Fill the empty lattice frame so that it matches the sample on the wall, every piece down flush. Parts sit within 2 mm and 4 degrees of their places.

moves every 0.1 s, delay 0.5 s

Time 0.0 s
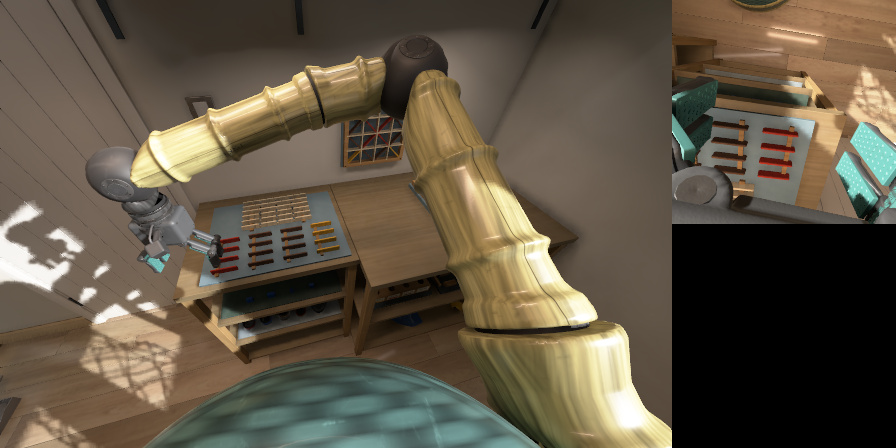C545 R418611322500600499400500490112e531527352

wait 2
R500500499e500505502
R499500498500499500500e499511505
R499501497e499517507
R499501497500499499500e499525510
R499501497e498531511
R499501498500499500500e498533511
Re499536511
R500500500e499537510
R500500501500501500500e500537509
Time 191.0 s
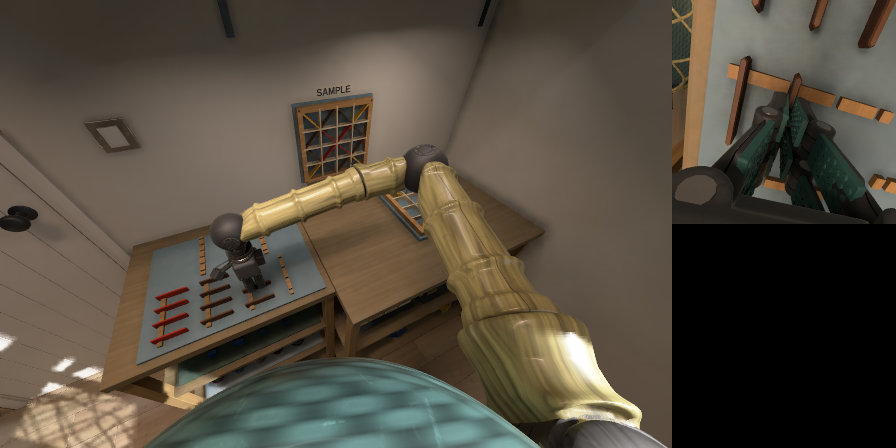C545 R440656335500600499459501591006e554577365

R542494532500493499500e547499494
R542497531500494499500
R542499532500494499500
R542500532500493499500
R542499532500493500500e542501487
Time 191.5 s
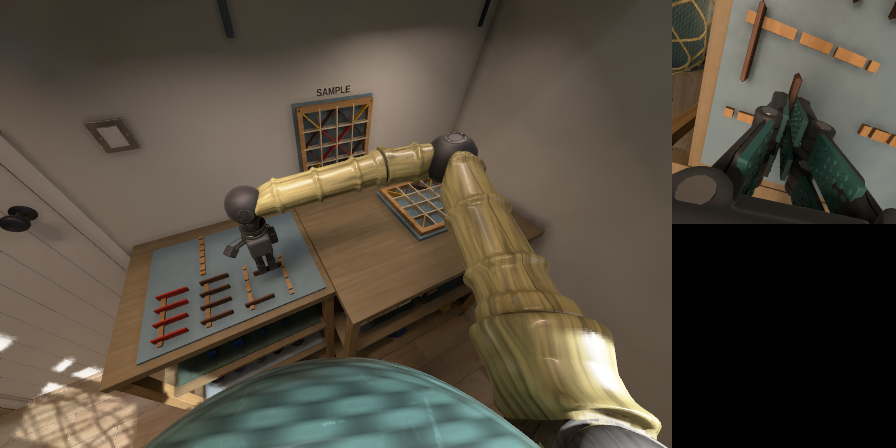C545 R452642344499600499453501588006e567569364

R542500531500493500500e541503486
R542500531500493499500e538502486
R542499532500493499500e534501486
R542499532500494499500e534502485
R542500532500494499500e529502486
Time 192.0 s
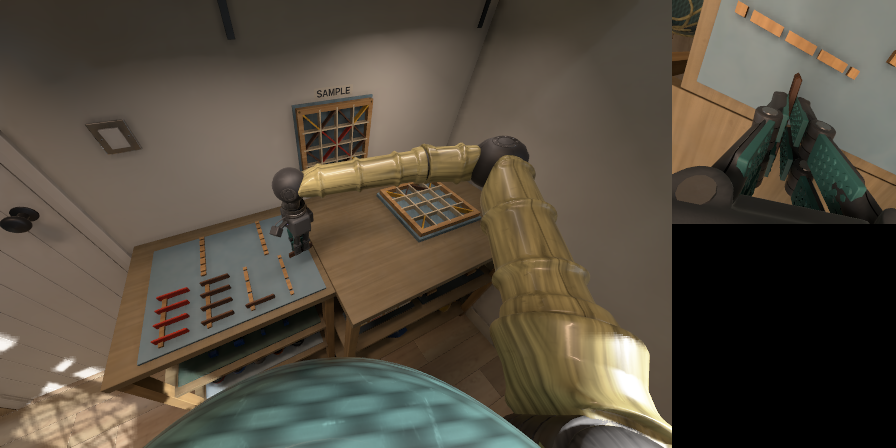C545 R476642361500600498442501581006e592569359

R542500532500493499500e527502486
R542500531500493499500e527501485
R542500531501493500500e525502485
R542499532501493500500e522501486
R542499531500493499500e520501487
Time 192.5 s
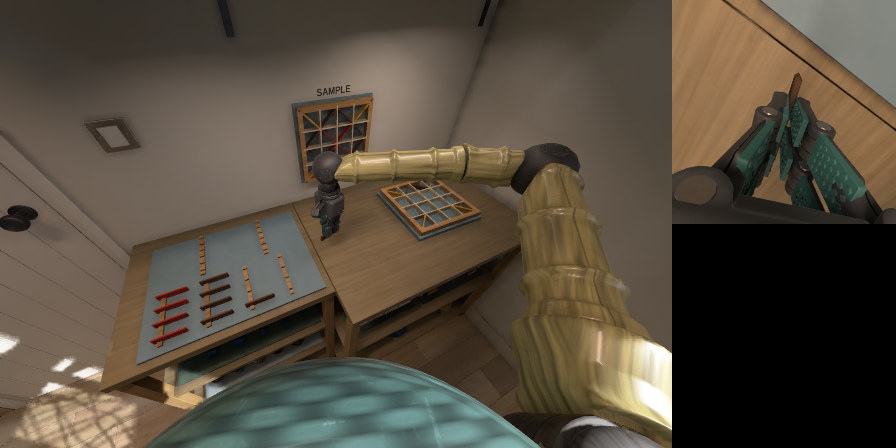C545 R499641378500600498432502573006e613570351

R541500531500494499500e518502488
R541500532500494499500e516502489
R542500532500493499500
R542500532501493499500
R542500531501493499500
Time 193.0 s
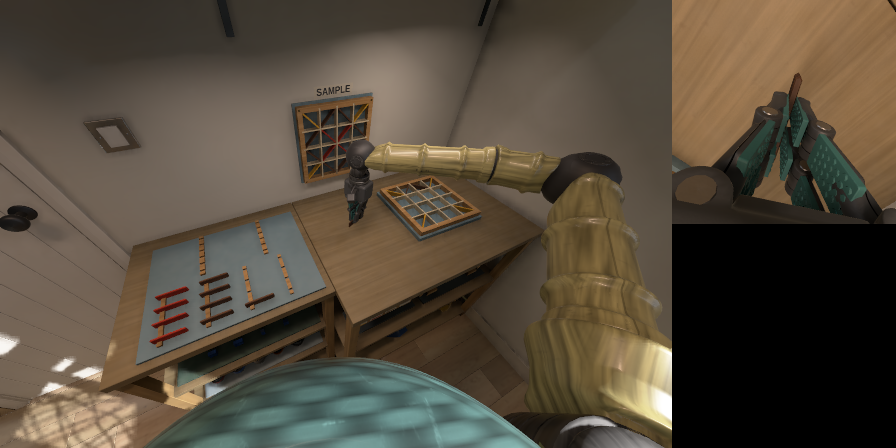C545 R523641396501600498423502563006e627571343

R542500531500493499500
R541500532500494500500e506503495
R541501532501494500500e505505496
R541503531501493499500e503504498
R538506528501494499500e501504500
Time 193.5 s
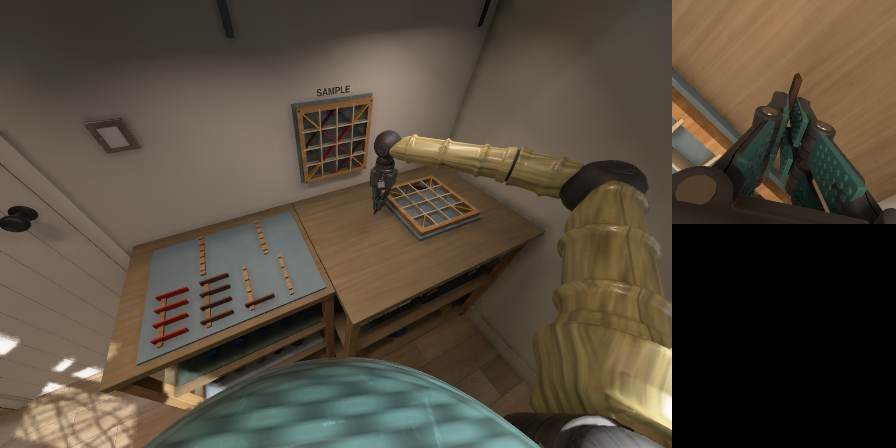C545 R546641413502600497415503553006e635572337

R531511524500495499500e499507501
R519515515500497499500
R507514506
R500509500
hold
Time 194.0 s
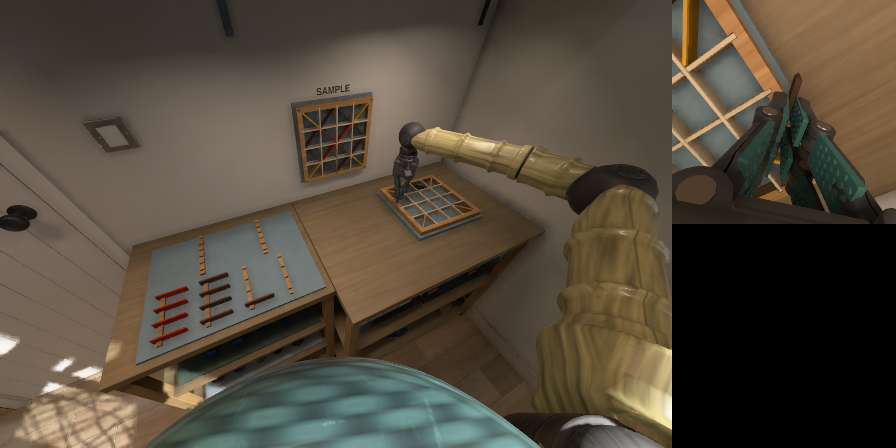C545 R569642430502600497409503542006e638573335

hold
hold
hold
hold
hold
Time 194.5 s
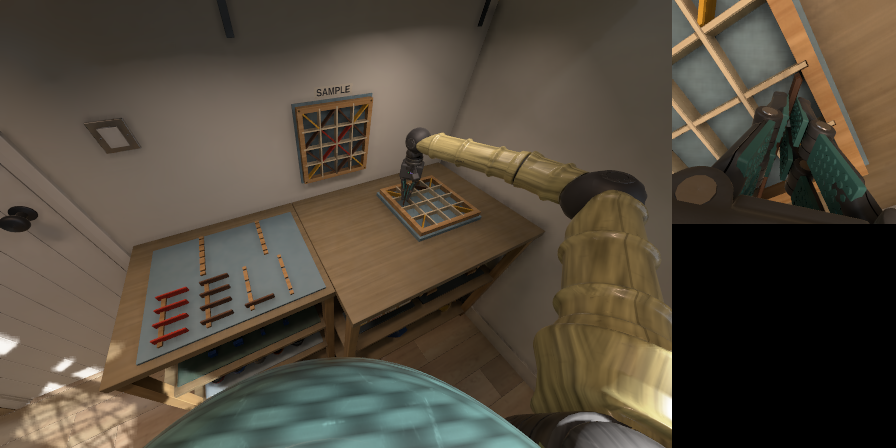C545 R576649435503600497408503538006e637577336

R499499500
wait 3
R498502500500499500500
R498505500
R498506499
R499504499
R500503499
R500504500
R499506500
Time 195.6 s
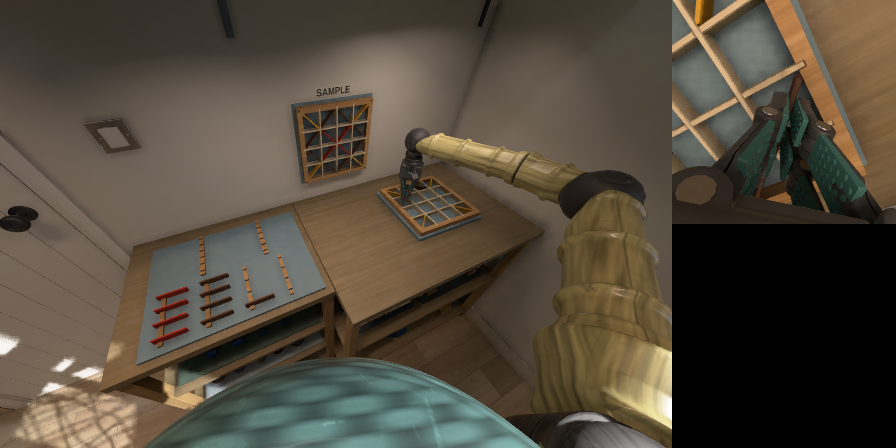C545 R576650436502600497407503538006e637577336

R499507500
R499507499
R499507499
R499507500
R499505500
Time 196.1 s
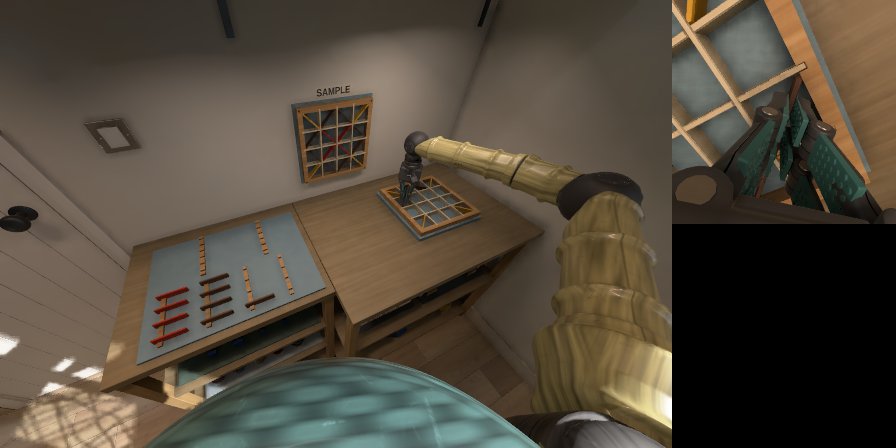C545 R576652435502600497407503538006e637578336

R499502499
hold
hold
hold
R499500499499500500510
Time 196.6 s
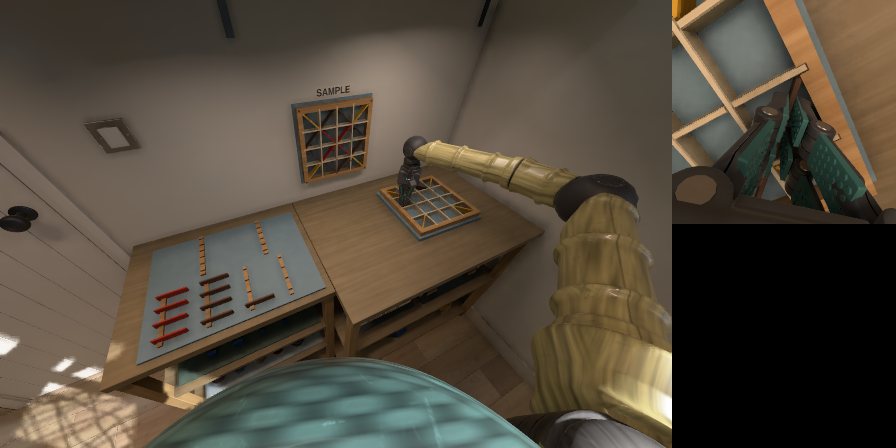C545 R576656435502600497407503538006e637579336

R499500499499500500504
R500496500
R499487500
R496479497501501500500
R489476491501502500500
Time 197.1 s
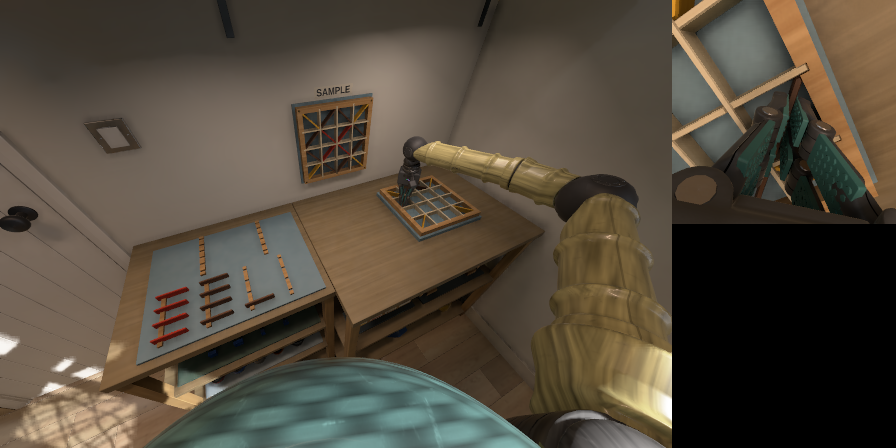C545 R576656435503600497407503537006e637580336

R479478482500503500500
R468484473500505500500
R461491466500507500507e502497498
R458494464500507501500
R458497464499507501500
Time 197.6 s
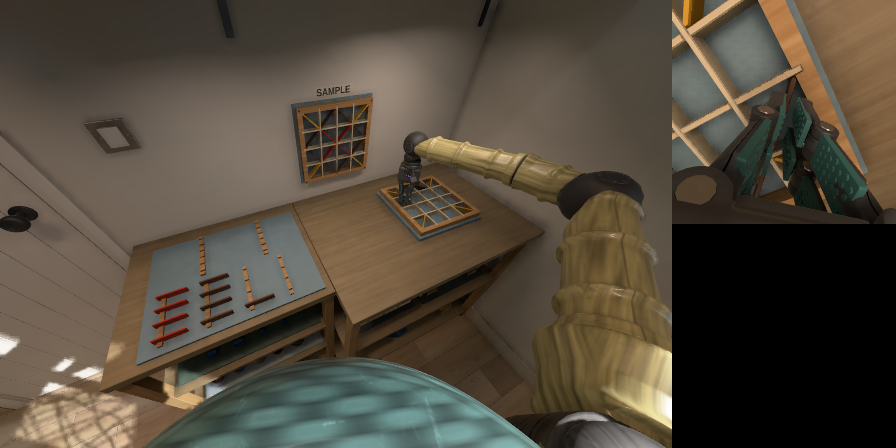C545 R574651434502600497408503538010e637577336

R458499464499507501500
R457500463500507501500e494500505
R457500463500507500500e490502508
R457500463499507500500
R457500464499507501500
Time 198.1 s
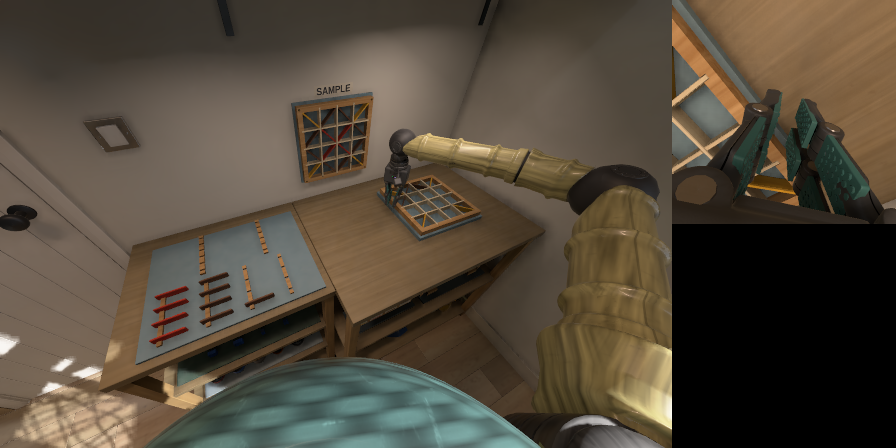C545 R556643418502600498412503548017e638573335

R457499464500508501500
R457500464500507501500e483499512
R457500464500507501500e479500514
R457500464500507501500e479501514
R458500464500507500500e474500516
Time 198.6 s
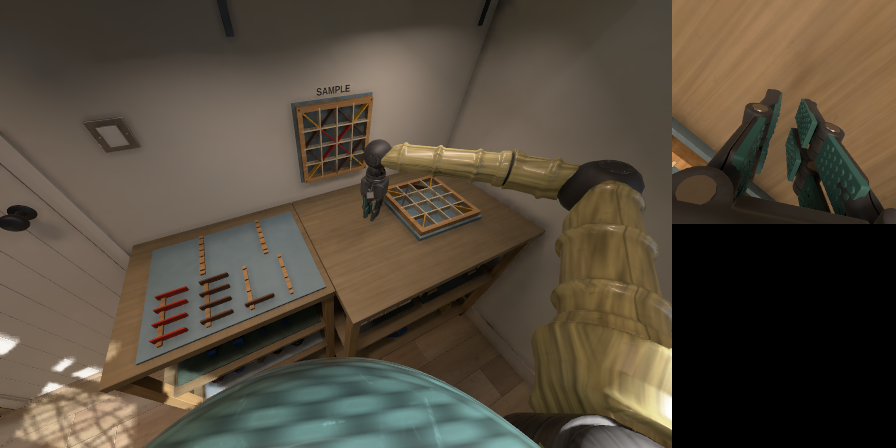C545 R533643399502600498419503559017e634572338

R458501464499507500500e473499516
R457500464499507501500e471500516
R458500463500507501500
R458499464500507501500
R458500464500507500500
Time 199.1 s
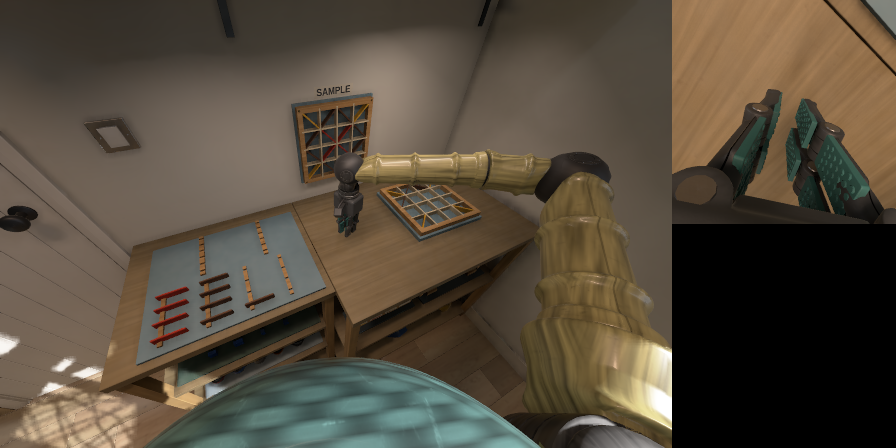C545 R509644379501600499428501570017e624571345

R458500464500507500500e460500515
R458500463500507501500e458503514
R458500464500507501500e455501513
R458500465500507500500e452498512
R458503463499507500500e450501510
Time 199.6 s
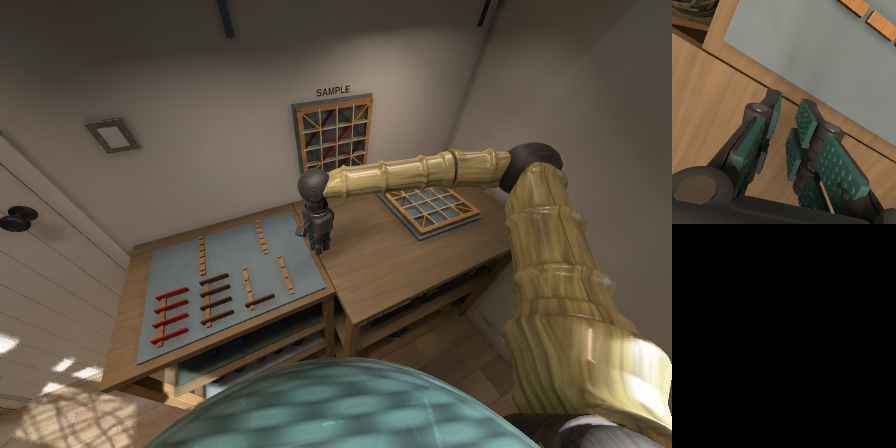C545 R486644360500600499438501579017e607571354

R458503464500507501500e450502508
R461507466500506501500e451508506
R465512469500506501500
R474516478500504501500
R487517488500502500500
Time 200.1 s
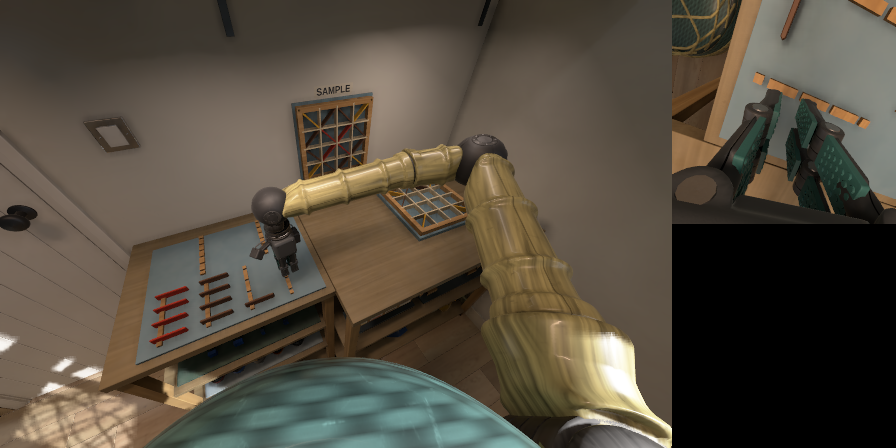C545 R463644340501600499450501586017e582570362

R496513496
R500506500
hold
hold
hold
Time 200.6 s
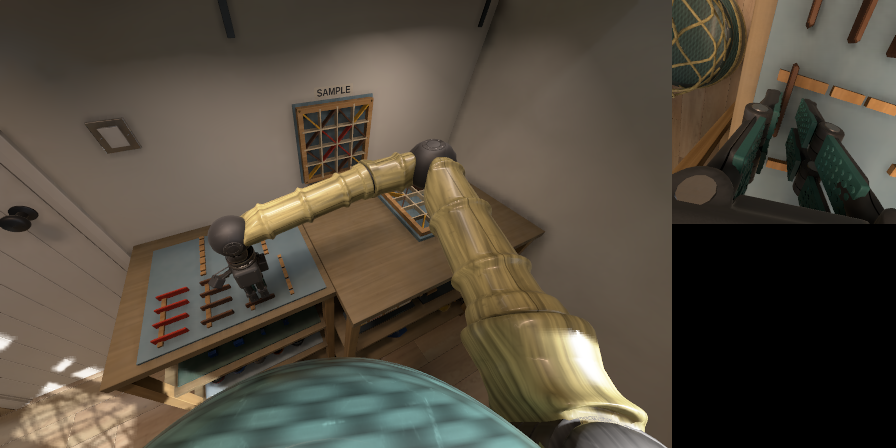C545 R446651325500600499459501591017e558574365

hold
hold
R501501500
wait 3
R499505500
R499510500
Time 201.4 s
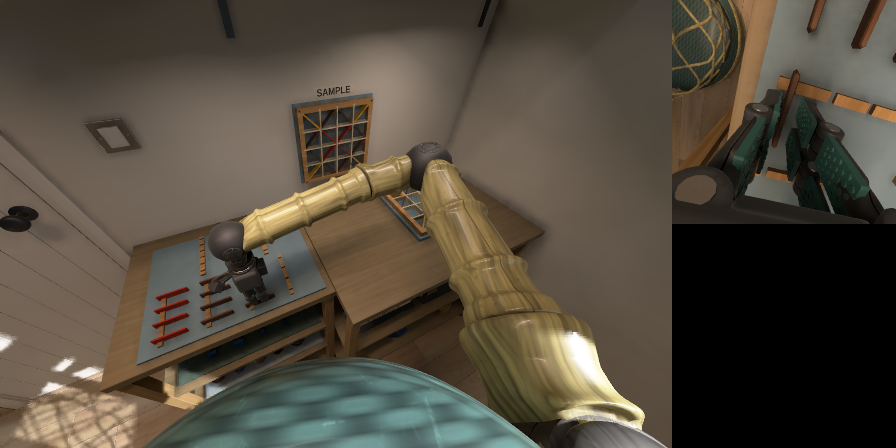C545 R445653324500600499459501591017e556575365

R499511500
R499510500
R500507500
hold
R500501500
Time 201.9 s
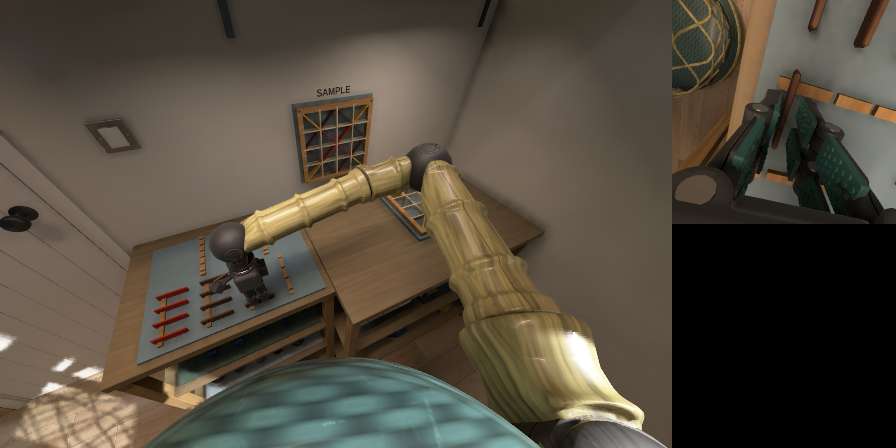C545 R445655325500600499459501591017e556576365

R500501499500500500483
hold
hold
hold
hold
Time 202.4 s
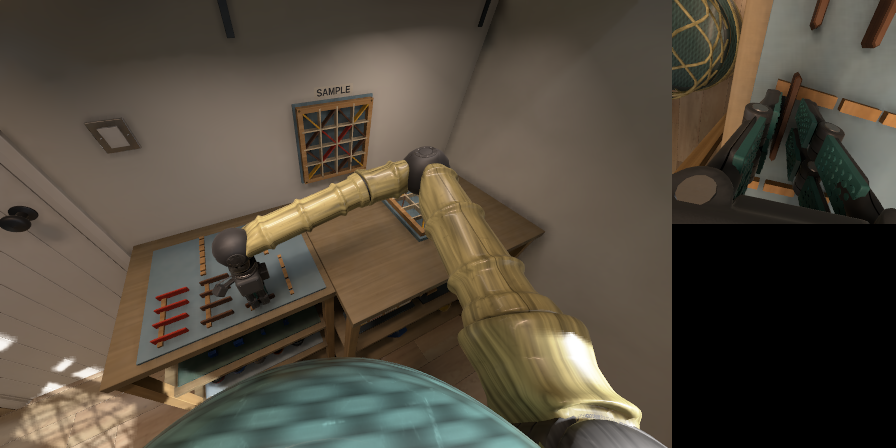C545 R445658325500600499459501591017e555578365

hold
R500495500
R500490500
R501482501e505493500
R503475503
R514471511500502500500
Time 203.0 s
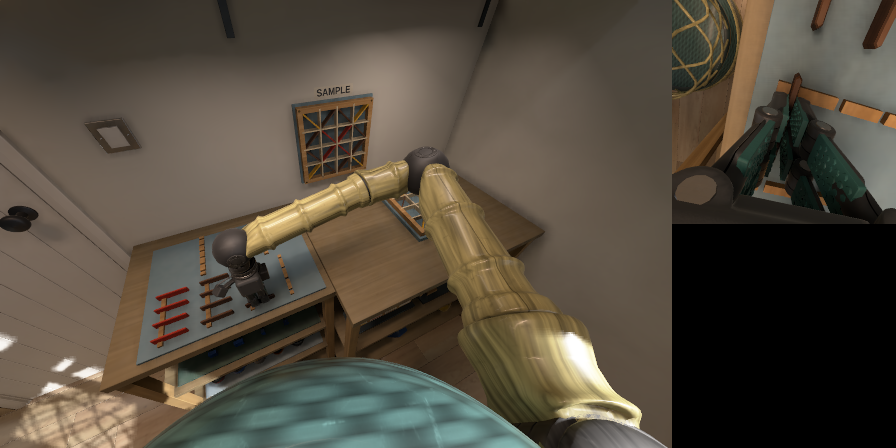C545 R445659324500600499459501591006e555578365

R527473520500504500500
R537481527499505500500e549492496
R542489531499505500500
R543495532500506499500
R543497532500506499500
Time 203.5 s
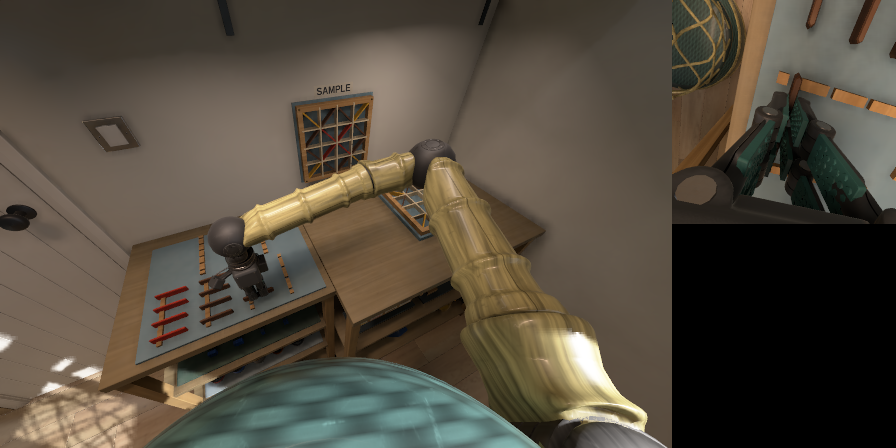C545 R446649326500600500459500591006e557574365

R543499532500506499500e549502488
R543500532500506500500e547505486
R543500533500506500500e545502484
R543500532500505499500e542500483
R543499532500505499500e540501482
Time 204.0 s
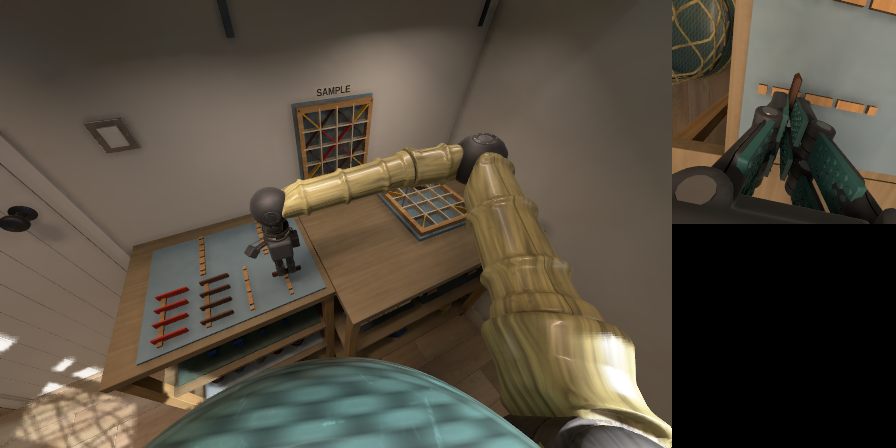C545 R468642341500600499469501595006e582569362

R543500532500506499500
R544500532500506500500
R543499532500506500500
R543499532500506499500e531503481
R543500532500506499500
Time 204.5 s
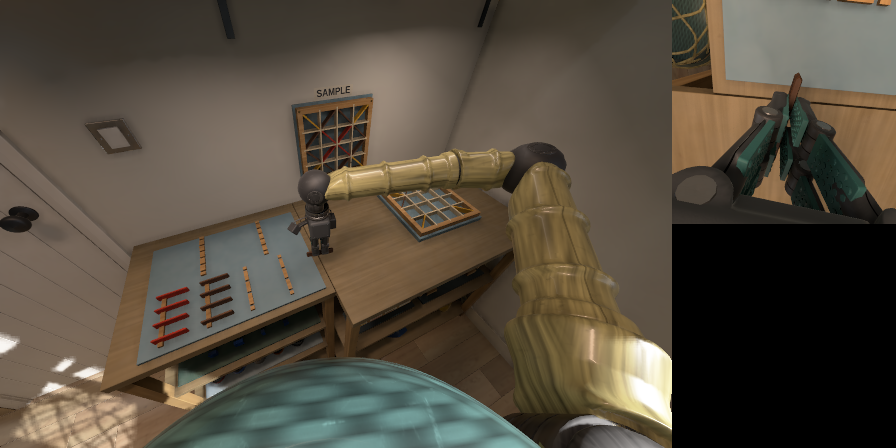C545 R491642359500600498479502598006e608570354

R543500532501505500500
R543499532501505500500
R542499532500506499500e521503484
R542500532500506499500
R543500532500506499500
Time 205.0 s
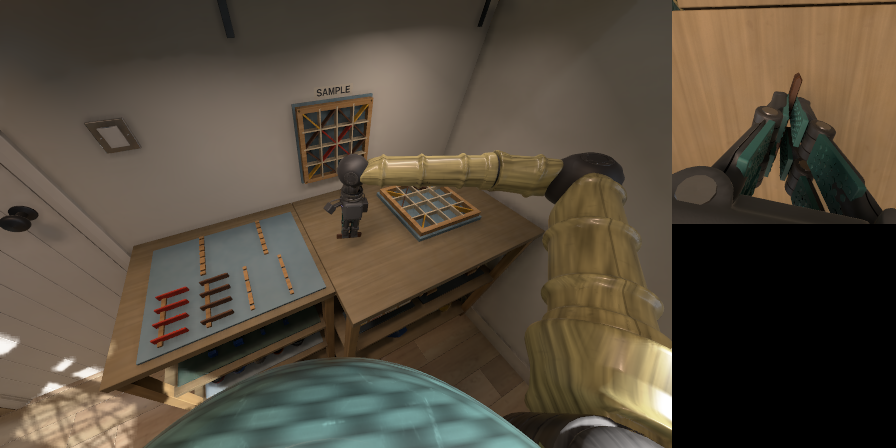C545 R515642376499600497490503599006e628571343

R543499532500506500500
R542499532500506500500
R542500532501505499500e510504491
R543500532501505499500e509506492
R543500532500506499500
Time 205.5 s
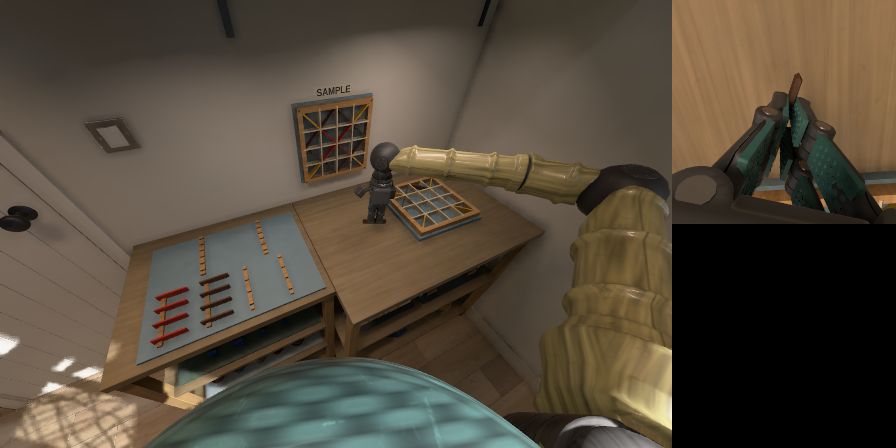C545 R537642392499600497500503600006e640572333

R543499532500506500500
R542500532501506500500
R543499532501506499500
R543499532501505499500
R542500532500505499500
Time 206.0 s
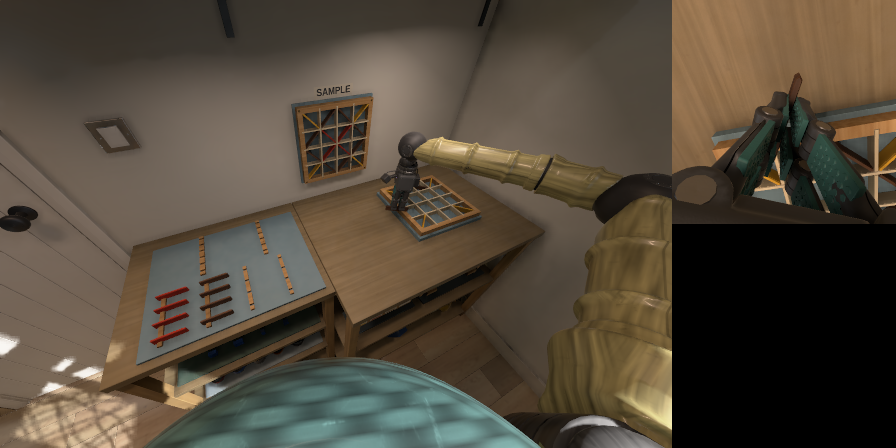C545 R563642411499600497511503599006e646573327

R542500532500506499500e494505506
R542500532501506499500
R542501531501506499500
R541501532501506500500
R541503532500506499500
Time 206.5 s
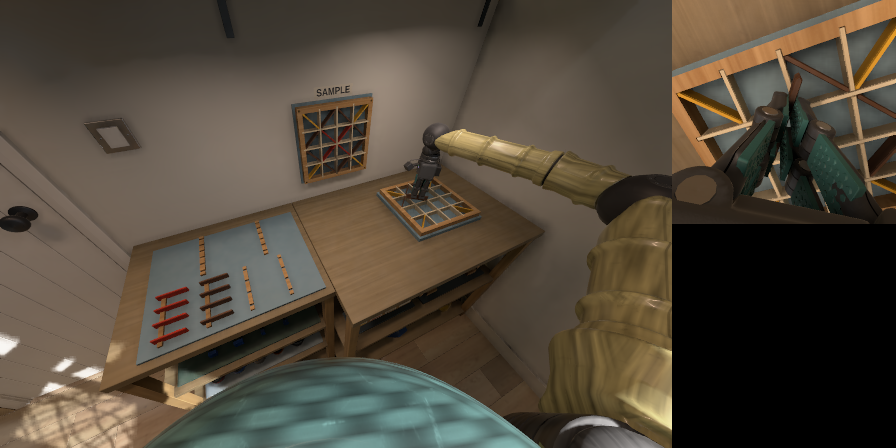C545 R587642429498600497522504597006e647573326

R538507529500505499500
R532511525501504499500
R519514516
R507514507501501499500
R500508501
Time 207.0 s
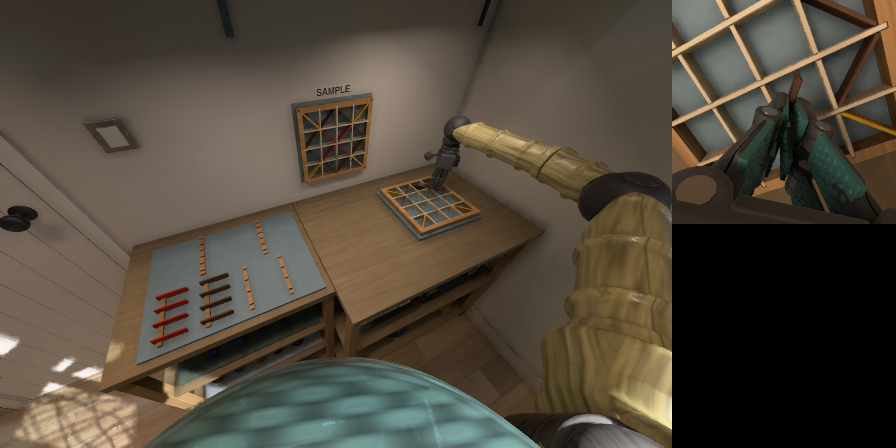C545 R611642446497600496533505594006e643575331

hold
hold
R499500500
hold
R498500500
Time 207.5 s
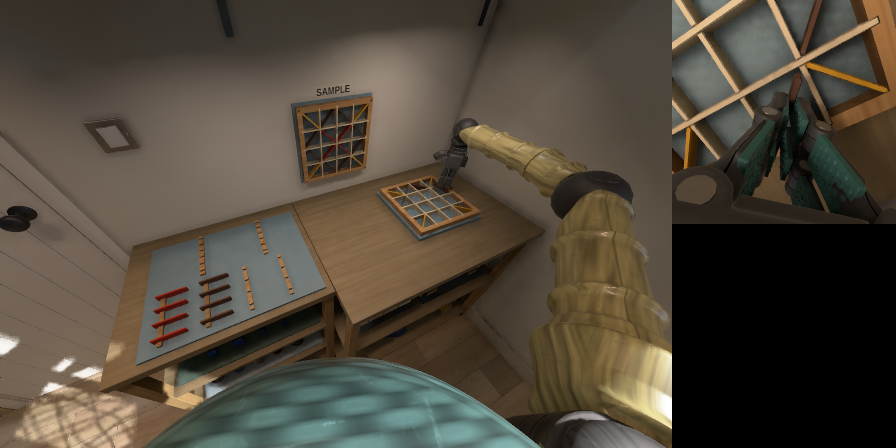C545 R624649455497600496538504592006e635578338

R497500499
R497501499
R499502499
R499503500
R499503500
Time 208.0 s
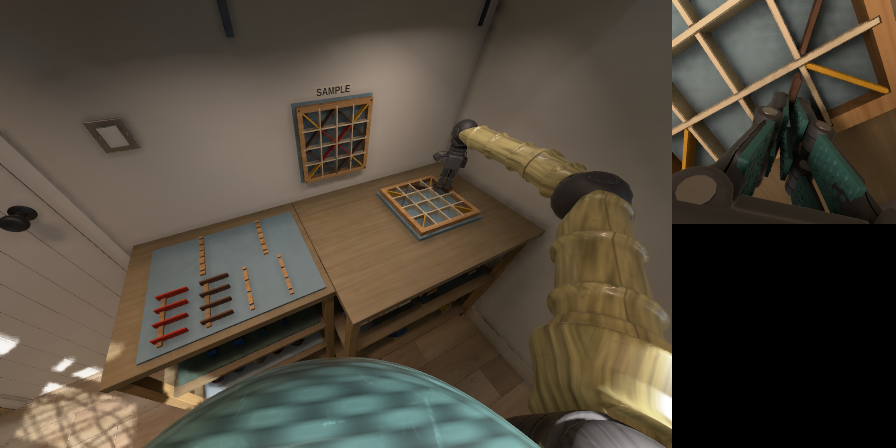C545 R623649455498600497538504592006e635579338

R499503500
R499504499
R499505499
R500507500
R500508500
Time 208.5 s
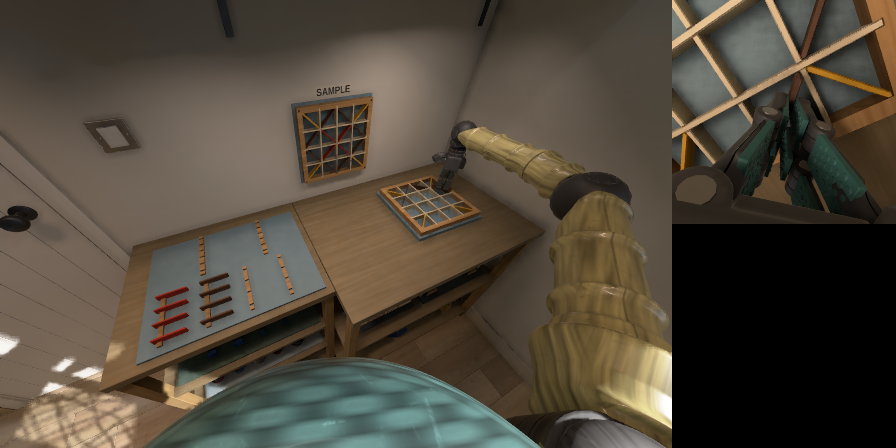C545 R623650455498600497538504592006e635579338

R499507500
R499505500
R499503499
R499502499
hold
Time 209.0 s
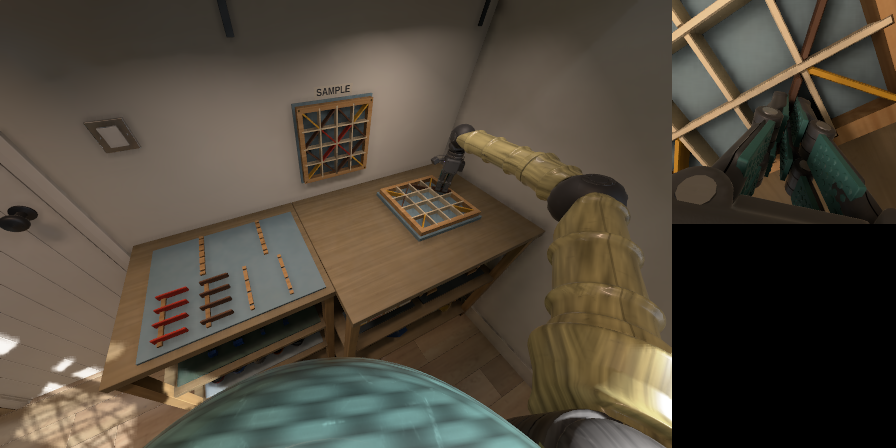C545 R623654455498600497538504592006e634581338

hold
R500500500500500501510
R500500500500500501504
R499496500
R499487499
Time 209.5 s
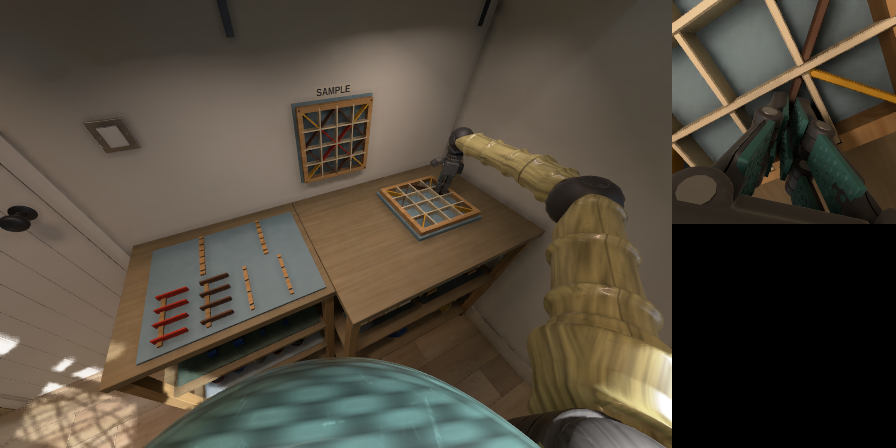C545 R623656455498600497538504592006e634582338

R496479497
R490476494501499500500
R478479489500498500500
R465484482500496500500e512495491
R455489478500495500507
R453494475500495500500
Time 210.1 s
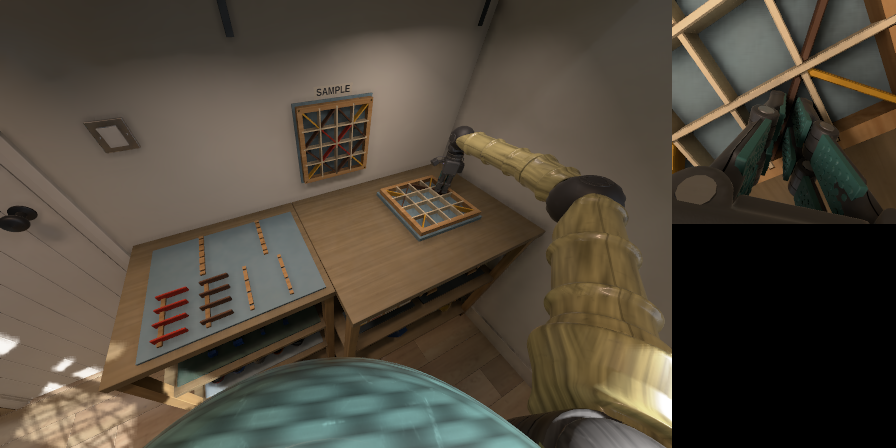C545 R623654455497600497538504592010e634581338

R452497475500495500500
R451498475499495500500
R451499475499495500500
R451499475500495501500
R452500475500495501500
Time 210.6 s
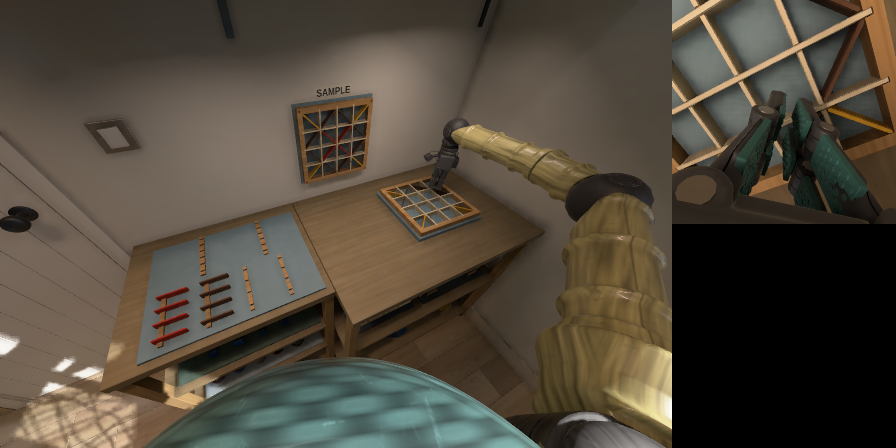C545 R609646448498600497533503594012e640577333

R452500475499495501500e496500503
R451500475499495500500e493502506
R452500475500495500500e492501507
R452500475500495501500e490498508
R452500475499495501500e488500510
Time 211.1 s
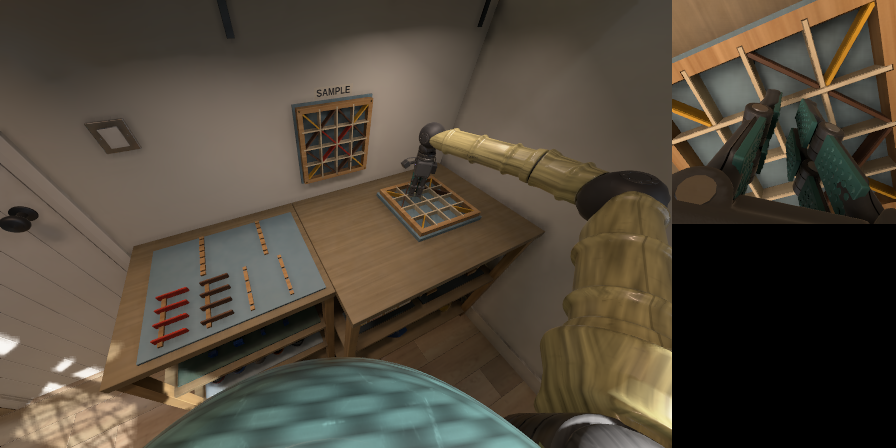C545 R583645434499600498524502597017e642574332

R452499476499495500500
R452499476500495500500
R452501475500494500500
R452499475500494501500
R452500475500495501500e479500514
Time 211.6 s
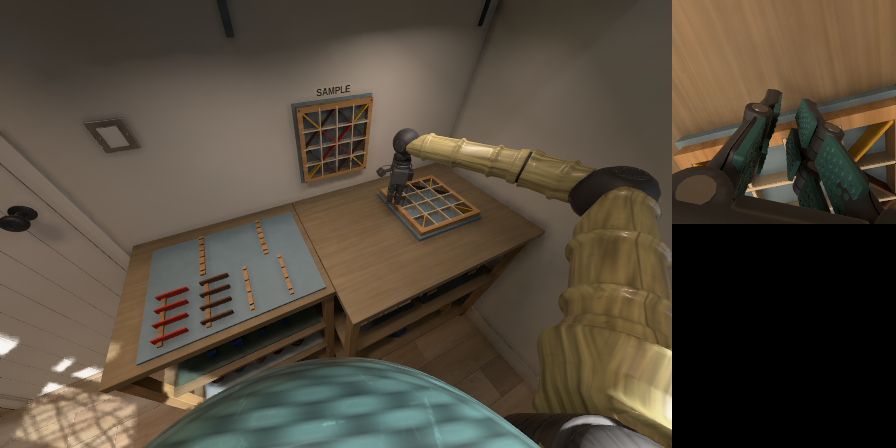C545 R557644421499600498515502599017e638573335

R452500475500495500500e477502515
R452500475500495500500e474501516
R452499475500495500500e472498516
R453500475500495500500e470499516
R453500475500495501500e471501515
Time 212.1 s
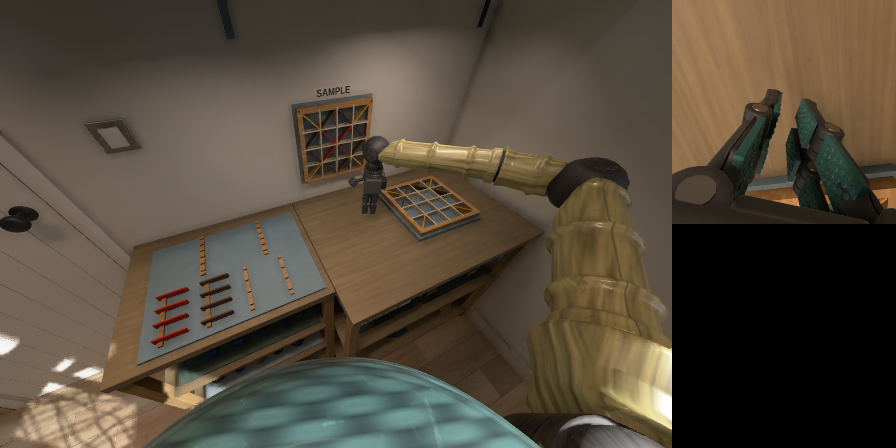C545 R531645408499600498504502600017e629572342

R452500475500495501500
R453500475500495500500
R453500476500495500500
R452500476500495500500e463500513
R453500475500495501500e462502512
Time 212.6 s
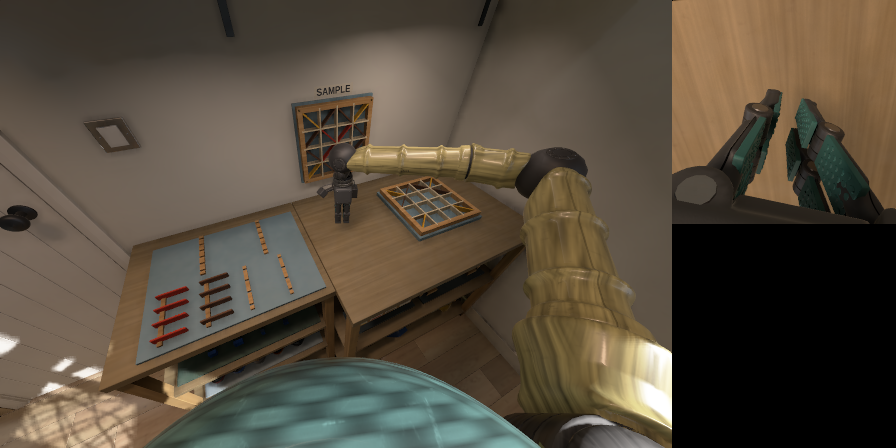C545 R505644394500600498495502600017e615571350

R453499475500495501500e461501511
R453499475500495500500e459500510
R452500475500495500500e455502509
R452500475500495500500e456501507
R453500475500495501500e455500505
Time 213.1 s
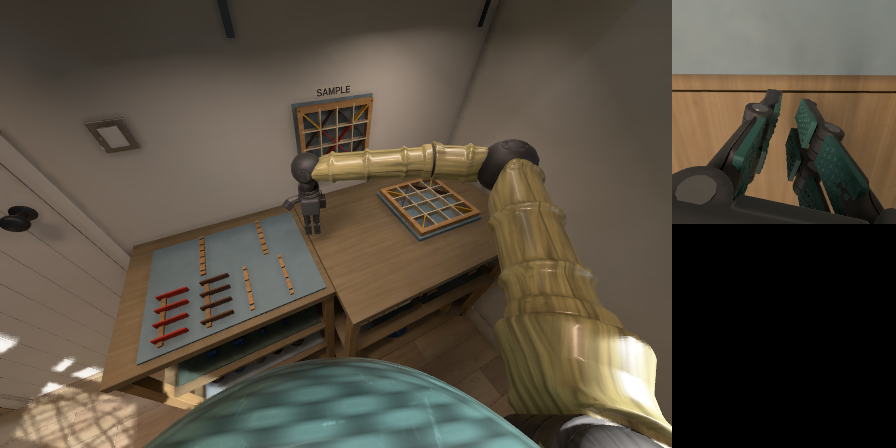C545 R479644381500600499486501599017e595570359

R453500475500495501500e456502504
R453499476500495500500e453501502
R453501475500495500500e453502500
R453502475500495500500e454504498
R453500476501495501500
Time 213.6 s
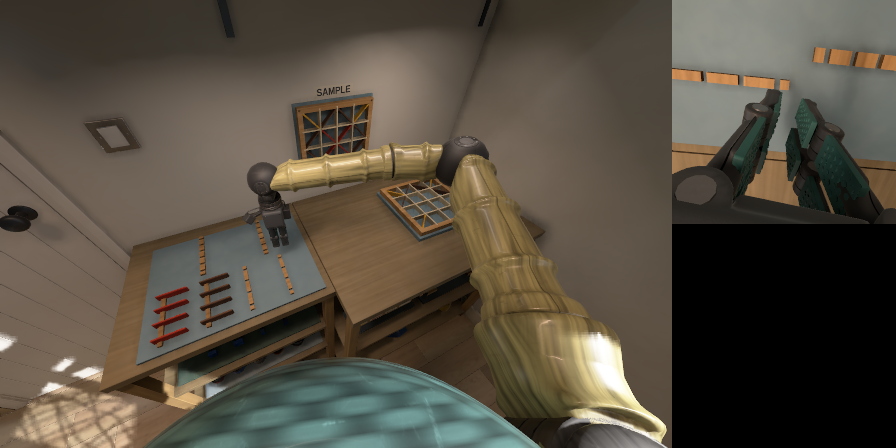C545 R453644368500600499476501597017e571571364

R453504475501495501500
R456508476500495501500
R462514479500495500500
R473517485
R487517493
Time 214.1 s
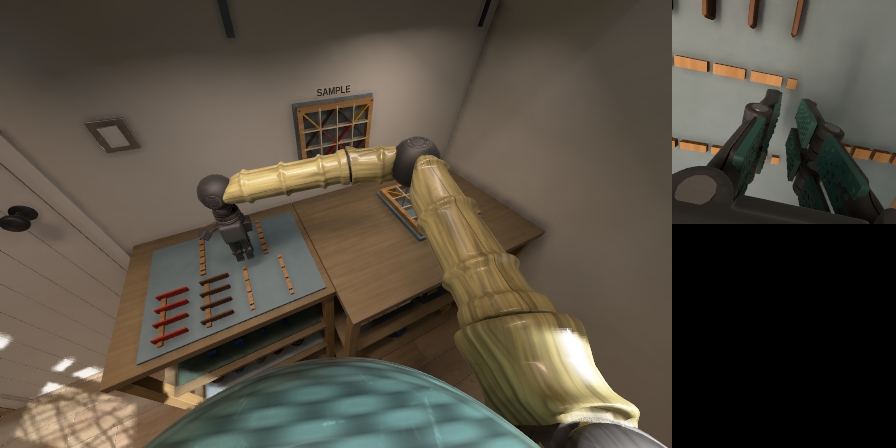C545 R427644355501600498467502594017e545572365

R497512499
R500505500500499501500
hold
hold
hold
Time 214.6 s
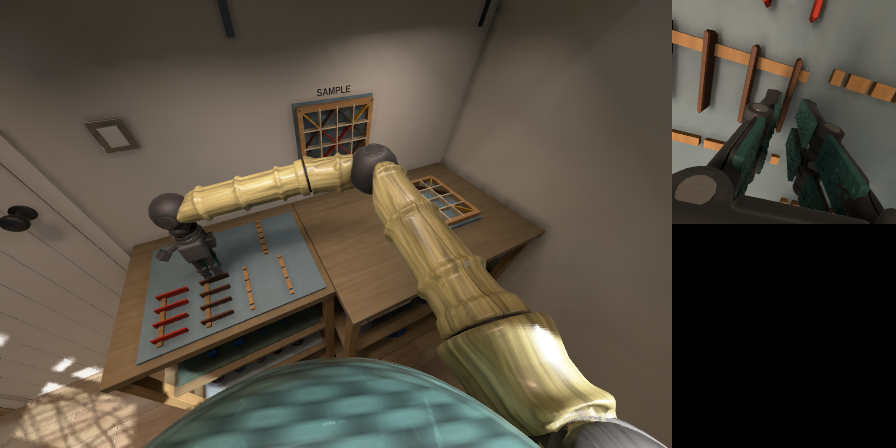C545 R405650343501600499459501591017e522575361

R499505500
R498510499
R498511499e499511500
R499509500e501509500
R500506501
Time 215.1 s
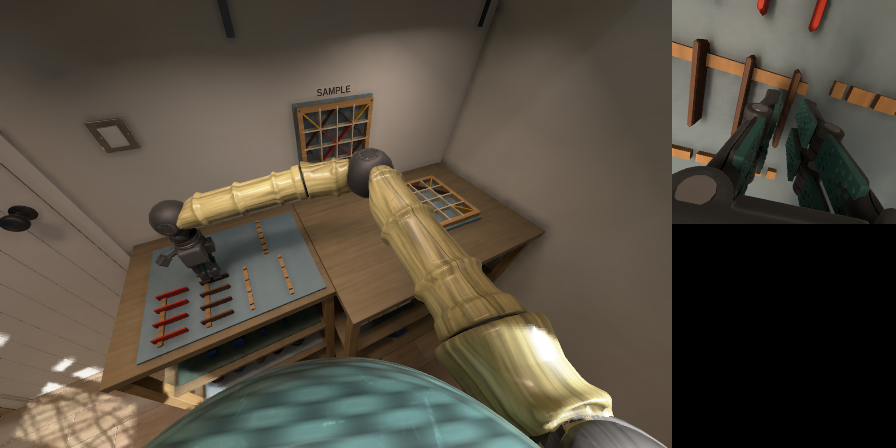C545 R404653343500600499459501591017e521577361

R500503500
hold
R500500500500500500483
hold
R500500500
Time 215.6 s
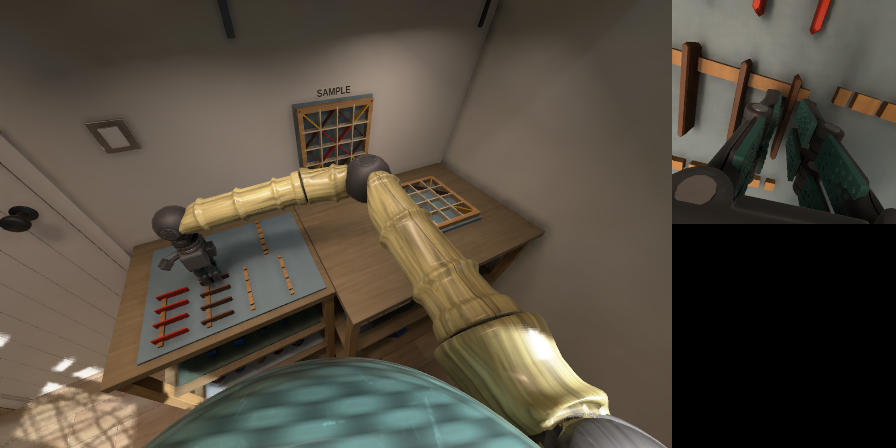C545 R403658343500600499459501591017e520580361

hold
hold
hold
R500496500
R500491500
